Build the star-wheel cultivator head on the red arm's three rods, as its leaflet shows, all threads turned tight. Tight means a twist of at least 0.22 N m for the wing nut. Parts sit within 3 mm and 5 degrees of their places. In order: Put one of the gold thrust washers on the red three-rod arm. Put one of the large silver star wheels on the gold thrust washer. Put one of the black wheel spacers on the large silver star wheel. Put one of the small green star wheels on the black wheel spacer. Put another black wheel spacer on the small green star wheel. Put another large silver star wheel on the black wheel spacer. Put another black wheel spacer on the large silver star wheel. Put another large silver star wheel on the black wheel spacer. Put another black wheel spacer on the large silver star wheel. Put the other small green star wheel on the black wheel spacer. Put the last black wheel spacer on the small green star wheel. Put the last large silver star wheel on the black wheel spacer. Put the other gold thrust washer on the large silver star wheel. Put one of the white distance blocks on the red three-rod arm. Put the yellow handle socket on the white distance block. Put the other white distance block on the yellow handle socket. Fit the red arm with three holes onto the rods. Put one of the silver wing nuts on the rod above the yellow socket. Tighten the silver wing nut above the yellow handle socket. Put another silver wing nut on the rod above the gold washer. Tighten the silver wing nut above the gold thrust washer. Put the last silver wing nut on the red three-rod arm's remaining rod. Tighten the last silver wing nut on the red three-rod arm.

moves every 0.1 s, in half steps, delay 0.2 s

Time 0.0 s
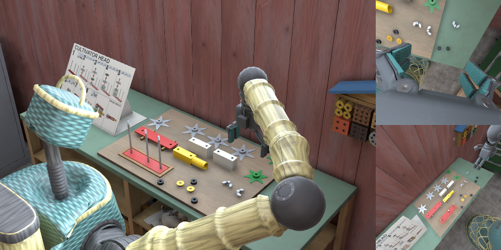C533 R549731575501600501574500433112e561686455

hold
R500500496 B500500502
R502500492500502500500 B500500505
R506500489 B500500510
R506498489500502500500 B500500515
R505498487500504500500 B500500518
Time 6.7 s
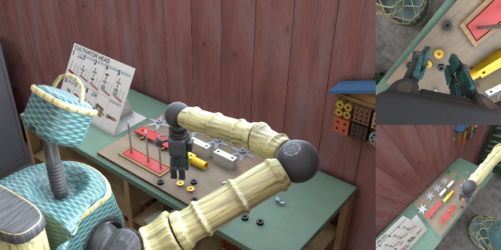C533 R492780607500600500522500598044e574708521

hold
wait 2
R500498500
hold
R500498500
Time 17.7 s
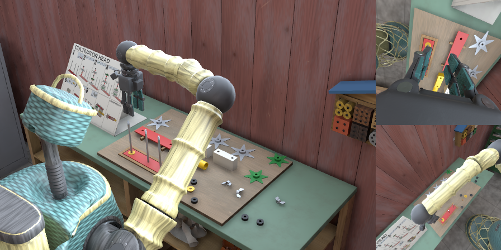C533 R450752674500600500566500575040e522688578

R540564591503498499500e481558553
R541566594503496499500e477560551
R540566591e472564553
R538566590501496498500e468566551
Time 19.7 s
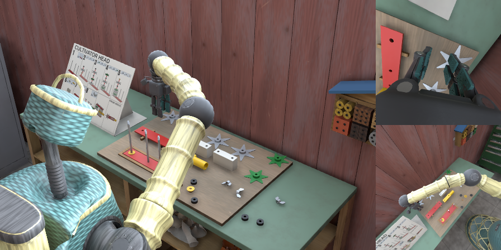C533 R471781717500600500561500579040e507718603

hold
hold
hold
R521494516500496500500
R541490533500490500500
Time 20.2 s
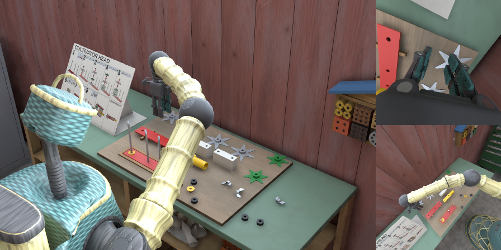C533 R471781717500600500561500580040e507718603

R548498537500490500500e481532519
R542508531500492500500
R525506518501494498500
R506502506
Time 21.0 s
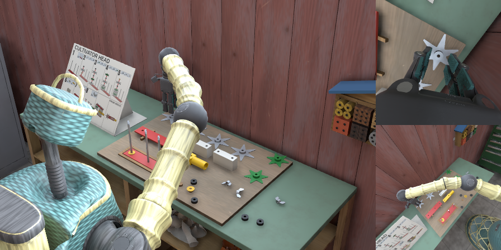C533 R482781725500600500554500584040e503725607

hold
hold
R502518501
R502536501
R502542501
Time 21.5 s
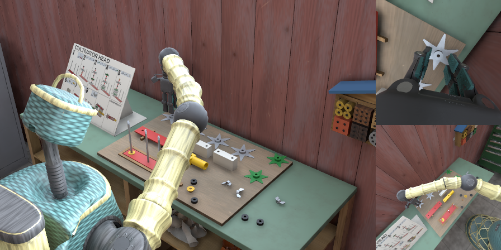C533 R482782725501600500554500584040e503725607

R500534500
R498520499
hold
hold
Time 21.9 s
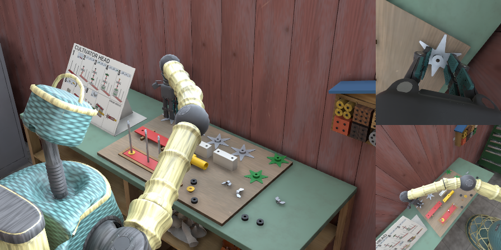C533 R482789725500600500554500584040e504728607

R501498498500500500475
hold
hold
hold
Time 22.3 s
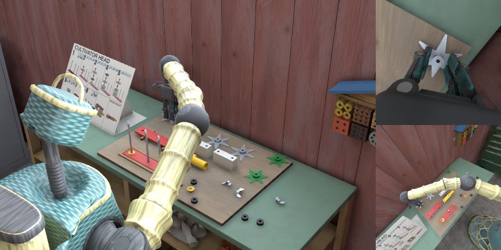C533 R482789725501600500554500584026e504728607

hold
hold
R494472490500502500492e511490492
R485444476e518466483
R472426451500504500500
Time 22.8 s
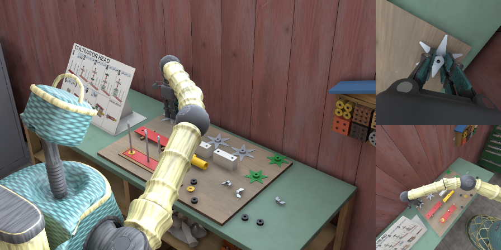C533 R482788724500600500555500584021e505727606

R457422427499506502500
R451422413499506502500e548420444
R451424409499506502500e542426445
R448426409497506501500e533430447
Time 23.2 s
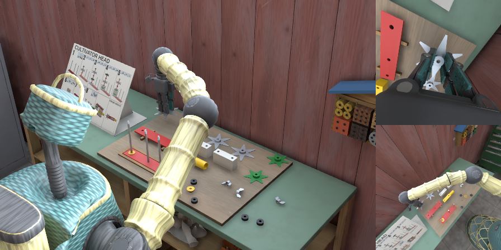C533 R473772710501600501558499582021e514711597

R447426411497506501500e525434448
R446428410497506501500e518436449
R447430408497506501500e514438448
R445440403497508501500e514440448
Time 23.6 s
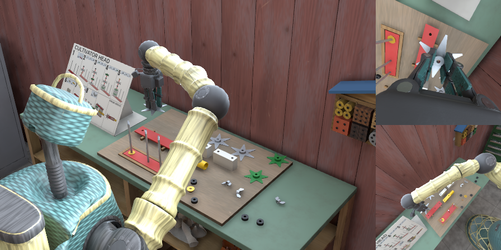C533 R462756691501600501561499579021e520696585

R442454399497508501500e514446448
R441474398497506501500e512456452
R445494403499506502500e513466459
R456512425e510478473
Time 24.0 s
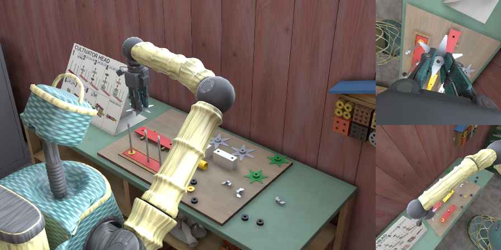C533 R450746669501600501565499576021e523684574

R473522452497504501500e507492488
R486518479
hold
hold
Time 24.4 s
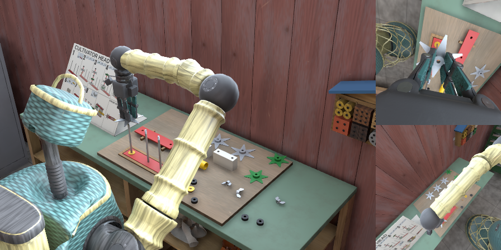C533 R443749658500600500567500574021e524681570

R498500499
R498506499
R500510500
R500510500
R499510502
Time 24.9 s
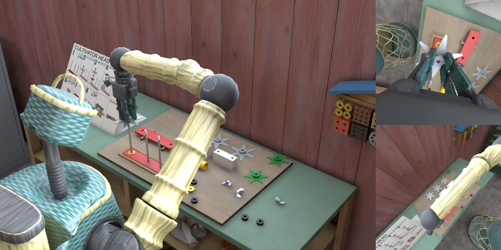C533 R443750658500600500567500574021e524681570

R499514502
R499500502
hold
hold
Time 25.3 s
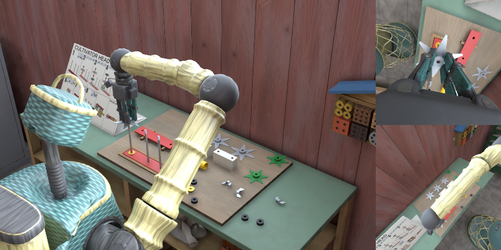C533 R443751658500600500567500574021e524681570

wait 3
R500500500
hold
R499502502
R497500501
hold
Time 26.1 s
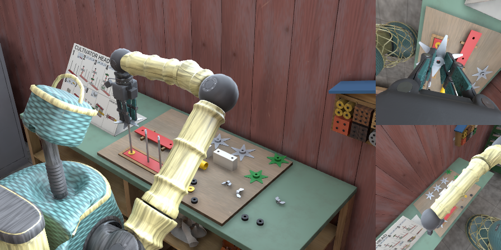C533 R443751658500600500567500574021e524681570

R498500499
R499500497
R499500497
R501500498
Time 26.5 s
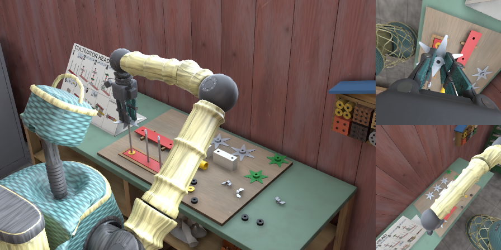C533 R443751658500600500567500574021e524681570

hold
R503500499
hold
R502498501
R500500500
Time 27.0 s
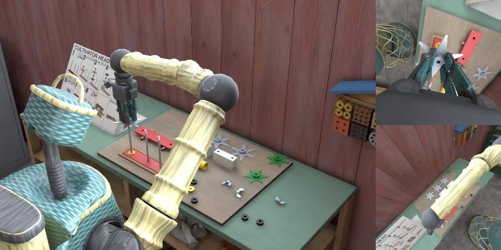C533 R443751658500600500567500574021e524681570

hold
hold
R500498500
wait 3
R500502500
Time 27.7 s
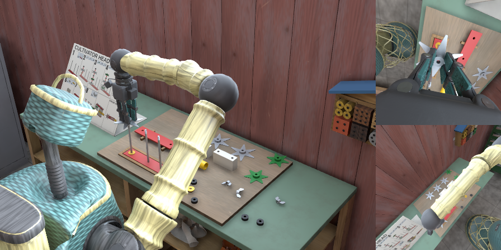C533 R443751658500600500567500574021e524681570

R500504500
R500508500
R500510500
R500510500
R500510500
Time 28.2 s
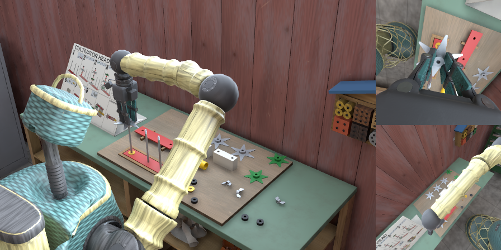C533 R443753658500600500567500574021e524681570

R501510498
R501510498
hold
R502502501
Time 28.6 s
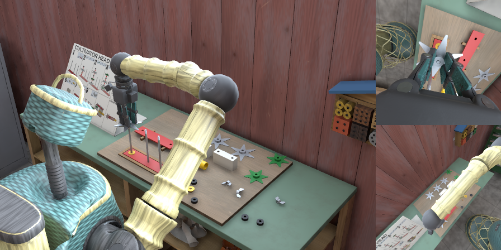C533 R443755658500600500567500574021e524682571

hold
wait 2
R500520500500500500510e508514506
R500542500e510520512
R500556500e507520513
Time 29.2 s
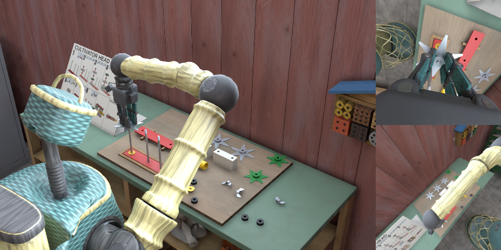C533 R443756658500600500567500574021e525683571

R498558499e504520514
R496558498e504520514
R500552500500500500490e504518514
R500542500e503516511
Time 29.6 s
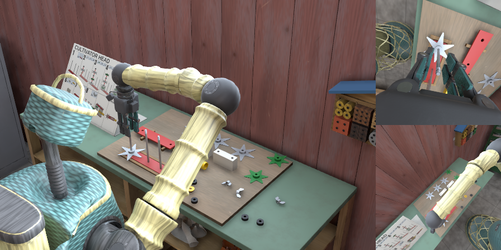C533 R443768658500600500567500574031e526688575

R498528499500500500511
R498512499
hold
hold
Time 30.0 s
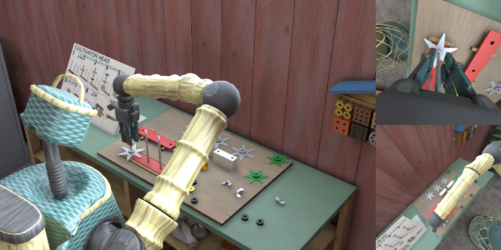C533 R443776658500600500567500574025e526690576

hold
hold
R500470500
R500438500e499478484
R501408498e497468476
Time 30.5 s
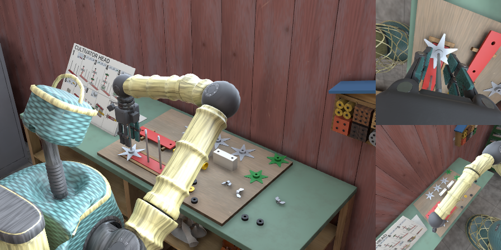C533 R443776658500600500567500574038e526689576

R506394492e497462467
R519392472500506500500e508456450
R533404445500514500500e525454432
R549426424500518500500e541460418
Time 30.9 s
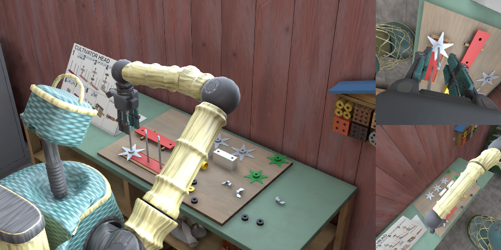C533 R444755657500600500568500573038e526681568

R557452413500520500500e550468409
R561488406498520499500e558480406
R565516403498520499500e562494408
R566532401498520499500e563504407
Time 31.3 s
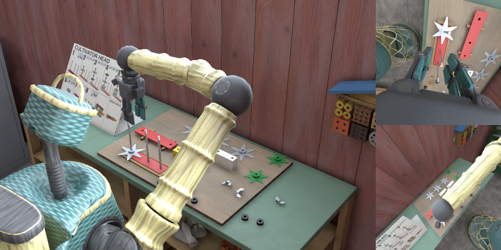C533 R455741640500600501577500563038e537674548

R562540404497520501500e559508409
R554552415497516501500e551514425
R542568434498512499500e544520446
R527582458498508499500e530524477
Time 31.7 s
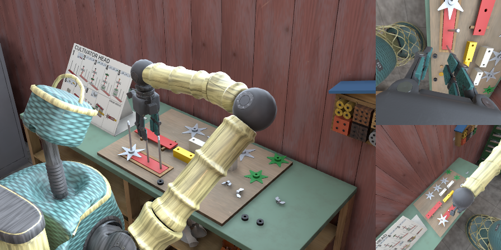C533 R468748619499600501586500552038e550675529

R513586480498504499500e520526506
R504586493e513526523
R500584500e509524530
R498576499e506522531
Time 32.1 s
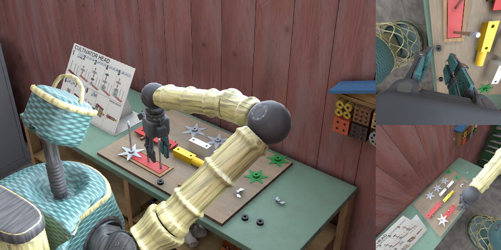C533 R473766611500600500588500547038e555681528

R498564499e506520523
R498536499
R500510500
hold
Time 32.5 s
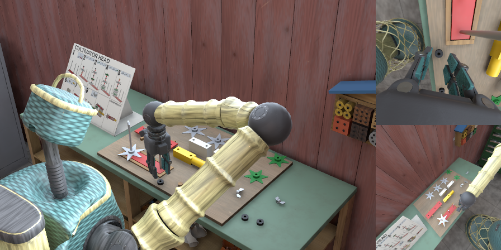C533 R473782611500600500588500547038e556685533

hold
hold
R499520502
R500538504
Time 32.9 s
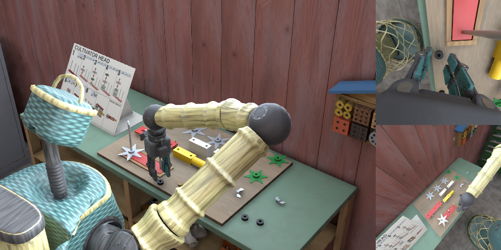C533 R473782611500600500588500547038e556685533

R500542504
R500534500e506516514
R499518497
hold
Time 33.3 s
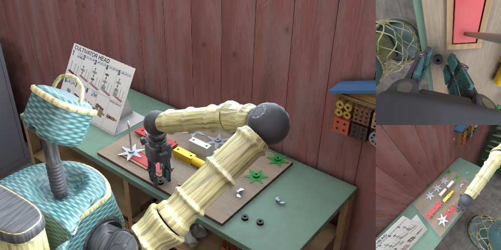C533 R473790612500600500588500547038e556687537

hold
R499500502500500500476
R500500500
hold
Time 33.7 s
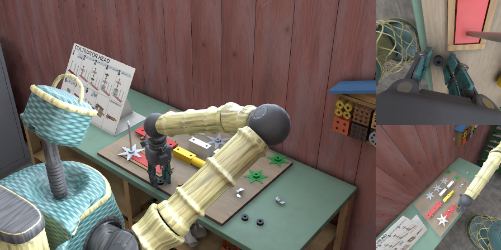C533 R474790612500600500588500547033e557688537

hold
hold
hold
R499470502500500500492
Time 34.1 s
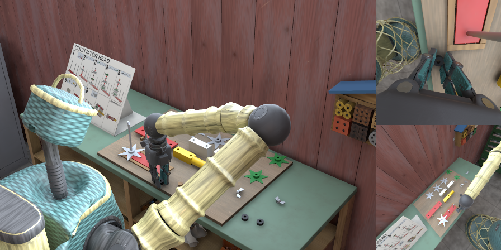C533 R474791612500600500588500547020e557688537

R499436502
R500404500e496470461
R500386500e495470459
R497378505e488466462
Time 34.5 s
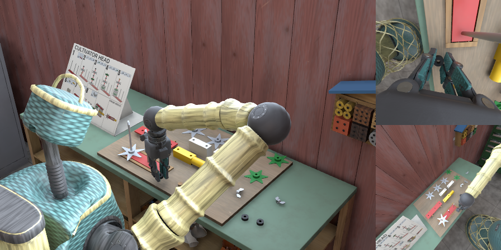C533 R474778612500600500588500547020e556683532

R491380513498498499500e479464475
R475398539498492499500e467468512
R456420567500486500500e454476553
R441454591500480500500e445488586
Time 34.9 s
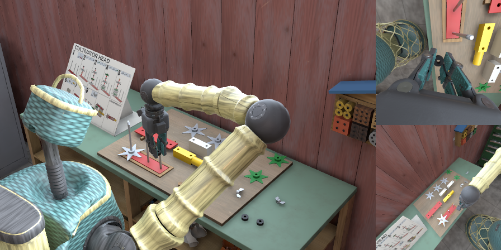C533 R471753615500600500587500549020e551676528

R432478602500478500500e440498604
R430494608500478500500e438508610
R430504608502478501500e435514606
R430508603502478501500e434520599
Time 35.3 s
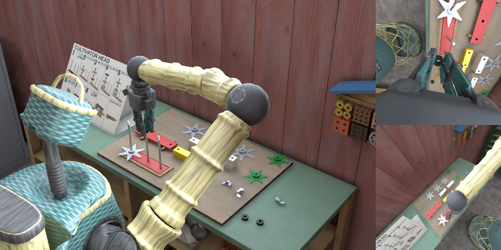C533 R458745636500600499578501562020e539675548

R436510595502480501500e437522589
R453518572503484499500e453522568
R469526547503490499500
R484520521
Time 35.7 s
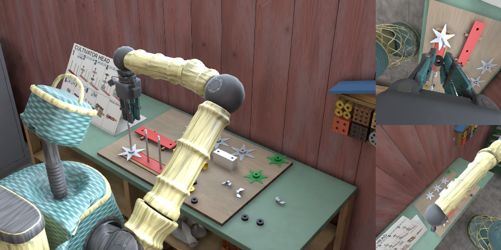C533 R445748655500600499569501573020e526679567

R496508507502498501500
hold
R500502500
hold
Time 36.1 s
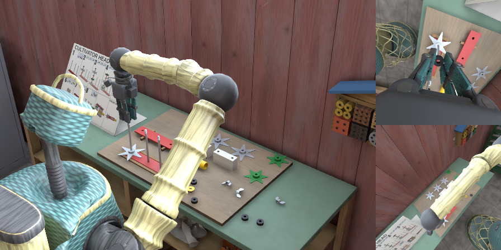C533 R443750658500600500567500574020e524681570

hold
R498502499
R498506499
R500510500
R500512500
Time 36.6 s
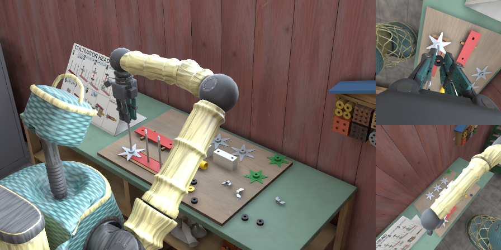C533 R443750658500600500567500574020e524681570

R500512500
R498510499
R498510499
R500510500
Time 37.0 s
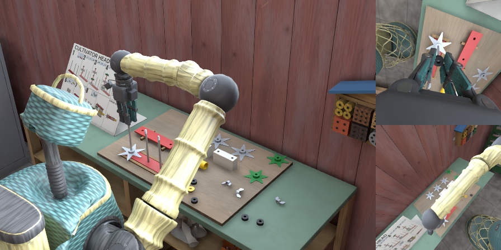C533 R443753658500600500567500574020e524682570

R500510500
R500510500
R500508500
hold
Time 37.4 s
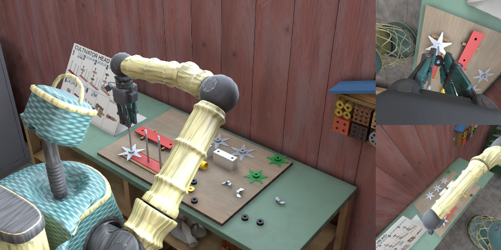C533 R443755658500600500567500574020e524682571

hold
hold
R500520500e505512507
R500542500e507520513
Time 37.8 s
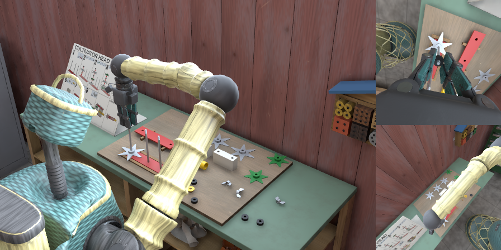C533 R443756658500600500567500574020e524682571

R499554502e506522514
R498556499e506520514
R498556499e504520514
R500552500e504520514
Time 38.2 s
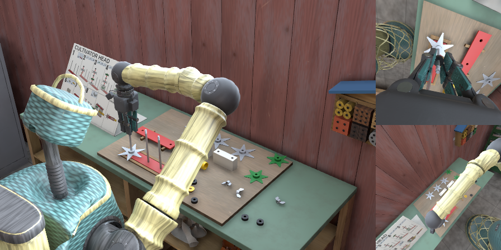C533 R443767658500600500567500574020e526687574

R500540500
R500526500500500500516
R498512499
hold
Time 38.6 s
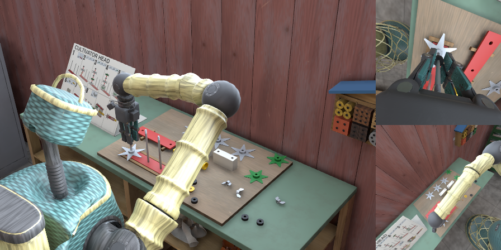C533 R443776658500600500567500574023e526690576

hold
hold
hold
hold
